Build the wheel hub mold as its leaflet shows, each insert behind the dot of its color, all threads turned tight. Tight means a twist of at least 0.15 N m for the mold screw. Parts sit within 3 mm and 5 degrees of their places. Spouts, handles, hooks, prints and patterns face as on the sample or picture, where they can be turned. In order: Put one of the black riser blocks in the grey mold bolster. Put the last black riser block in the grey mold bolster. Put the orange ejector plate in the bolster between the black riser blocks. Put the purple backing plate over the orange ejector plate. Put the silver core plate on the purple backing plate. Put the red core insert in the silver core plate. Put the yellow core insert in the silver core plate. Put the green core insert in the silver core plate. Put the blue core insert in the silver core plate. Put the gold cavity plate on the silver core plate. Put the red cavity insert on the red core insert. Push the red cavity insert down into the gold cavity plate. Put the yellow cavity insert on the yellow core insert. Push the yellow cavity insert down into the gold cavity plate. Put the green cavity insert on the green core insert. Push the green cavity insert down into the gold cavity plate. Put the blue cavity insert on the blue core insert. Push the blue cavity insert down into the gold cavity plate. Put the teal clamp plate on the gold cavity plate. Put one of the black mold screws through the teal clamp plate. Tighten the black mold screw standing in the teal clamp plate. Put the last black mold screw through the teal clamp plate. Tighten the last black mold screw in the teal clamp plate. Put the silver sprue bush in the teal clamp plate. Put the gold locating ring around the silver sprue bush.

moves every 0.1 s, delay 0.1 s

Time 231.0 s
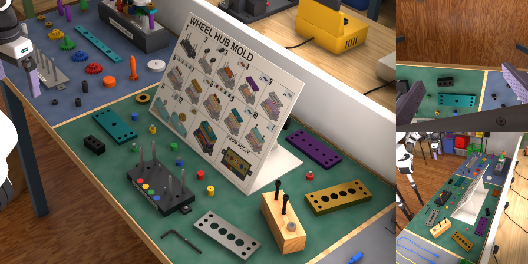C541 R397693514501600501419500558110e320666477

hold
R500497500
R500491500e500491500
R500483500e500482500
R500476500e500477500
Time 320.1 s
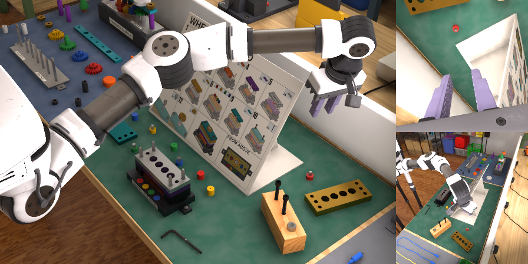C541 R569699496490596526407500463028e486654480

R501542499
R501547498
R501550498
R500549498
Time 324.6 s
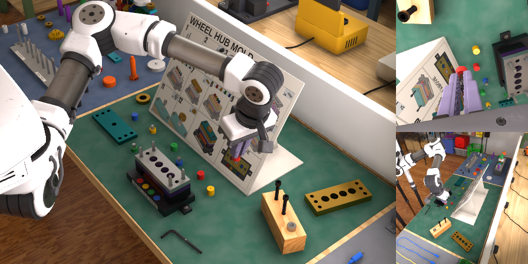C541 R519713479487596524414501449007e445649503

R446501520500496501500
R447500520500496500500
R447500519500497500500
R446502519499496501500
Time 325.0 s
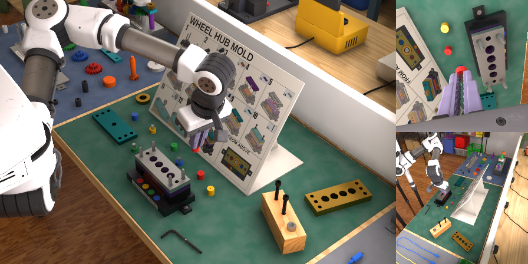C541 R496714488485596523417501444007e421648506

R449506518500496501500
R463519514500497500500
R478531508
R491530504e493517504
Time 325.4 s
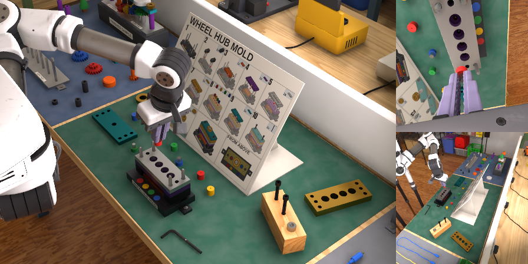C541 R476717495484596522420501440007e398650504

R498520501
R501509500
hold
R500500500
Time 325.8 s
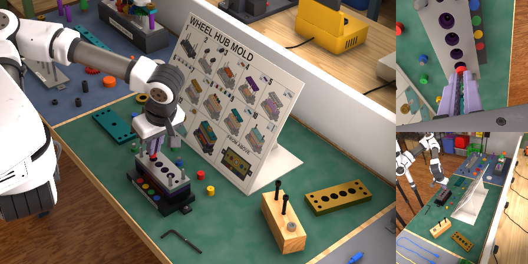C541 R474727496484596522420500440007e397655505

hold
R500501500
R500504501
R500506501
R500506500
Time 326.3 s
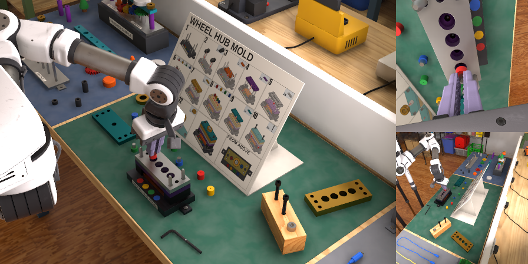C541 R474728496484596522420500440007e397655505

R500504500
R500502500
hold
hold
R500503500
